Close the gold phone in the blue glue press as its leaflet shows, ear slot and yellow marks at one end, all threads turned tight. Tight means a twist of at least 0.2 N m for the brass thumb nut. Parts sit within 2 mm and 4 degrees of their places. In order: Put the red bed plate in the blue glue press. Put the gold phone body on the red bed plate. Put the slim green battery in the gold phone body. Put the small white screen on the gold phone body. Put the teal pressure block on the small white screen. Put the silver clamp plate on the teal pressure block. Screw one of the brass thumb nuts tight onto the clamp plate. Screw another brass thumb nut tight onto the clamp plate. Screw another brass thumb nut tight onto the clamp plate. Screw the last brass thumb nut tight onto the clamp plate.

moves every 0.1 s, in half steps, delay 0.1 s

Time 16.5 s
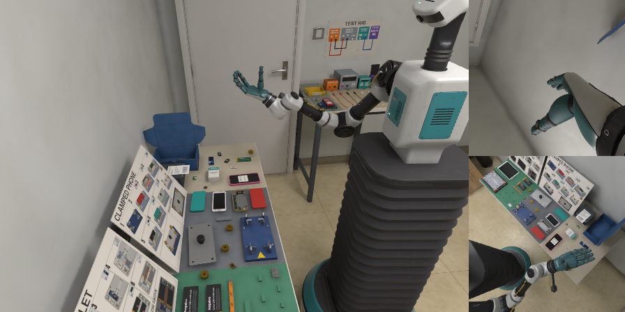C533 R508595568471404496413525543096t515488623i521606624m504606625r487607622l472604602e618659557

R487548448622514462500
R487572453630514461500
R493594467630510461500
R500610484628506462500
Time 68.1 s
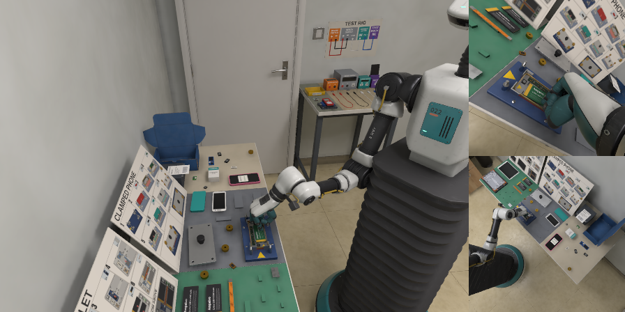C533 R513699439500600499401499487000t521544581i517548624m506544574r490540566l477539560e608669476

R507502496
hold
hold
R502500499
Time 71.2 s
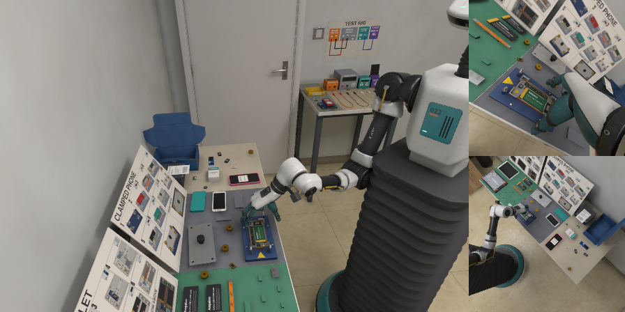C533 R514690438500600499401500487096t515488623i523603625m506606626r490540566l478539560e606668474

R484472519500502500500m500488500
R464476541t500514501i500490500m500488500
R447496561501504502500t500506500i501500500m500498500
R432506578501504502500t500505500i500499500m500496500r500500499l501501499
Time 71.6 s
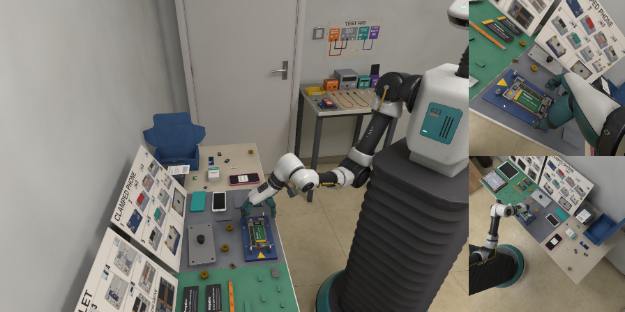C533 R509687444500600499401500488075t515502625i523591626m506593625r490540566l478539560e599667481

R428508582t500504500i500497500m500495500r500499500l501501500
R425506585498504501500t500504500r500500501
R425506585500504503500i500496500m500496500
R425506585500504503500
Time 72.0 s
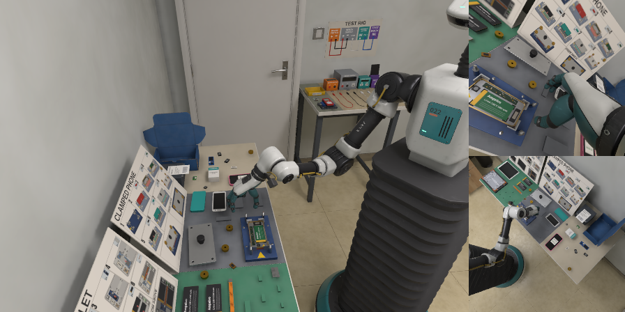C533 R496689458500600499400500490068t515506625i524589626m506588625r490540566l479539560e591663493

R425506585500504503500t500502500i500501500r500500499
R428506582500504503500t500507500i500499500m500496500r500500497l500500498
R434506574500504503500t500502500i500499500m500499500r500500499l500499500
R447506561501504502500t500498500r500500501
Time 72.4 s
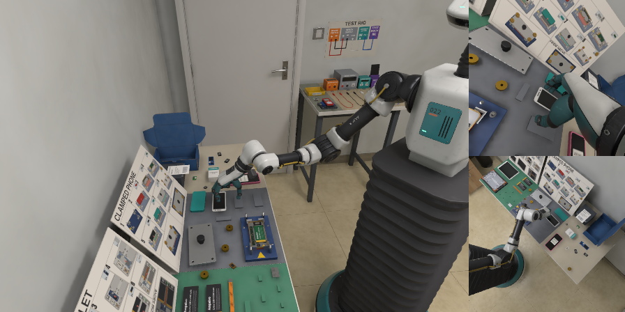C533 R479692477499600499400498493060t515511625i524587626m506585625r490540565l479539559e579654504

R459506548i500499500l500500501
R476510528
R490512513
R500508503
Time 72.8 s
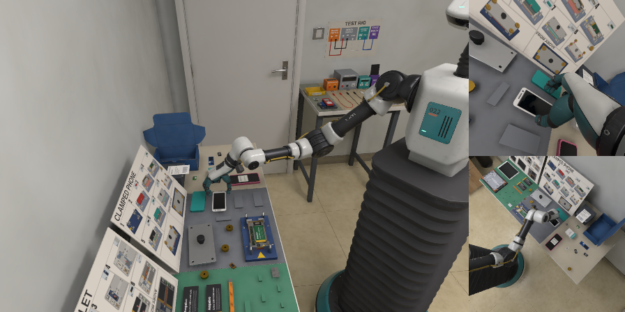C533 R472694485498600499400498495063t515508625i524586626m506585625r490540566l479539560e575651504

hold
R504498499
hold
hold
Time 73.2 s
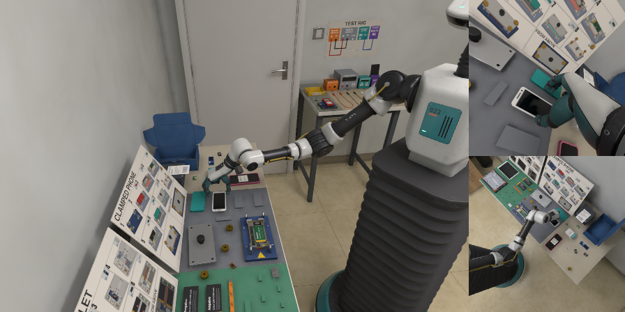C533 R471695485498600500400498495063t515508625i524586626m506585625r490540566l479539560e575651504

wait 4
R504494499
hold
R503494500
hold
hold
hold
R503510500
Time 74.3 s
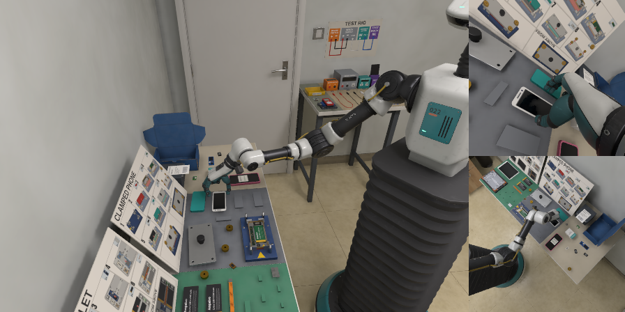C533 R471695485498600500400498495063t515508625i524586626m506585625r490540566l479539560e576651504

R503526500500502503500
R503538500
R503536500
R503528500
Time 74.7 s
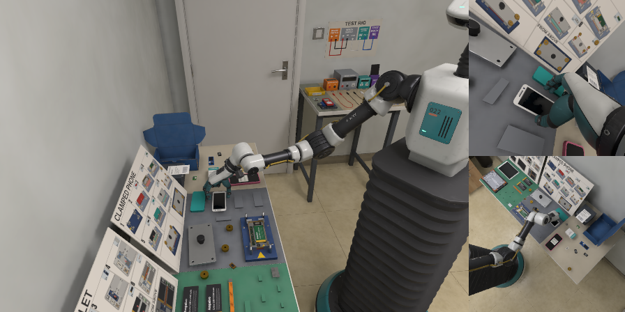C533 R471702486497600500400497496063t515508625i524586626m506585625r490540566l479539560e576652502

R504520499
R503512500
R503508500
hold
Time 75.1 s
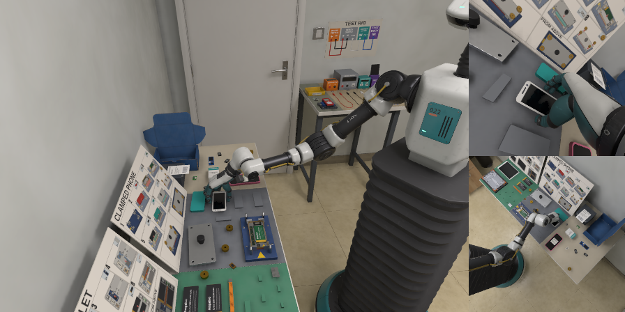C533 R471705485497600499400497496063t515508625i524586626m506585625r490540566l479539560e577653501

hold
hold
Rt500505500i500496500m500496500
hold
Ri500496500
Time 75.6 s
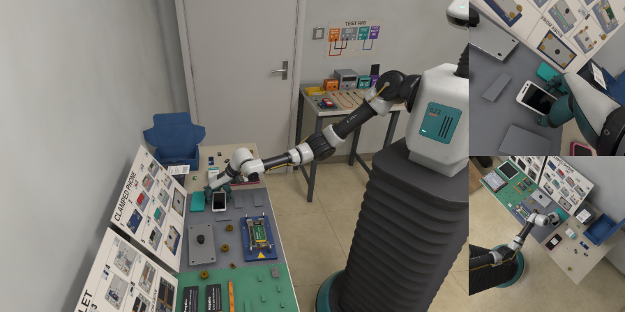C533 R471706486497600499400497496057t515511625i524583626m506583625r490540566l479539560e577653501

Rt500503500i500499500m500498500r500500499l500500499
Rt500504500r500500497l500500497
Ri500499500m500498500
Rt500504500r500500497l501500497
Ri500498500m500497500l501501498
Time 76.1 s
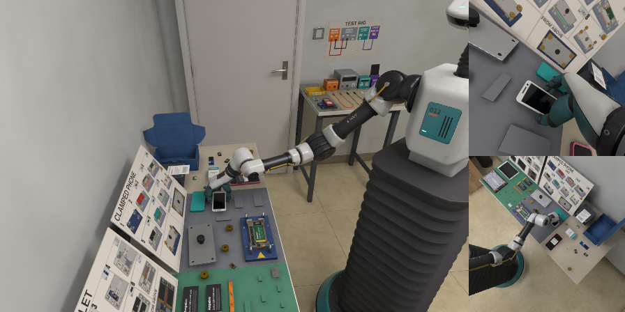C533 R471706486497600499400497496055t515512625i524582626m506582626r490540563l479539557e577653501

Rm500497499r500501498
R502492499t500504499
R502472499
R505444496
R512422490
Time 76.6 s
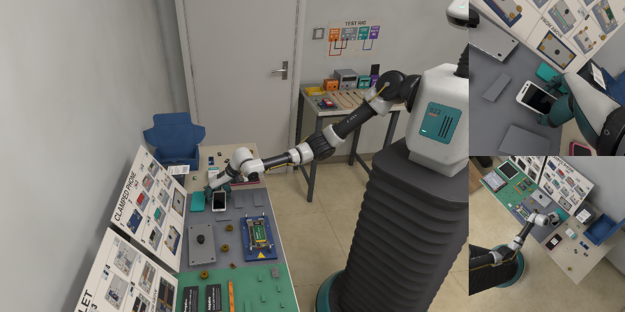C533 R471704485497600499400497496055t515512624i524582626m506581625r490541561l479540555e576653501

R523414475
R541432449502498499500
R556460427
R567484409500498497500
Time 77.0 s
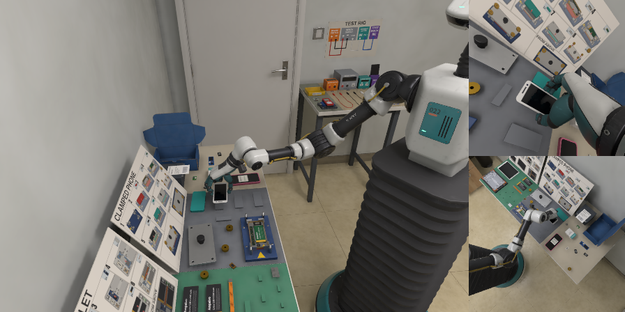C533 R475690481497600500400497495055t515512624i524582626m506581625r490541561l479540555e578653504

R572494405
R573500404500498497500
R572500405
R572500405500496497500
